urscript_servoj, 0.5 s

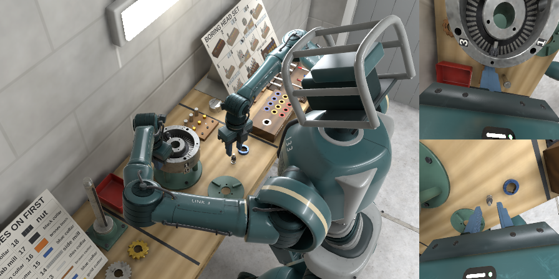R joints 82 39 -101 120 -103 79 -77, 358 -118 75, 0 1 -100, -35 -94 -1, 34. L joints 96 29 -106 87 -81 72 -34, 507 106 136, 0 -11 -99, -100 0 0, 0. Torso joints 387. Base. Camera -70 725 1219, 35 -55 -76, -85 -53 0
servoj([1.4265, 0.6805, -1.7549, 2.0858, -1.8047, 1.3796, -1.3482]) # right
rq_move(175) # right
servoj([1.6782, 0.5071, -1.8482, 1.5268, -1.4081, 1.2608, -0.5888]) # left
rq_move(255) # left
set_torso([0.387])
set_base([0.000, 0.000, 0.0000])

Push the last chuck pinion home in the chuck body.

servoj([1.4132, 0.6817, -1.7633, 2.0794, -1.8221, 1.3686, -1.3514]) # right
servoj([1.6764, 0.5097, -1.8465, 1.5295, -1.4104, 1.2605, -0.5886]) # left
set_base([0.000, 0.000, -0.0002])
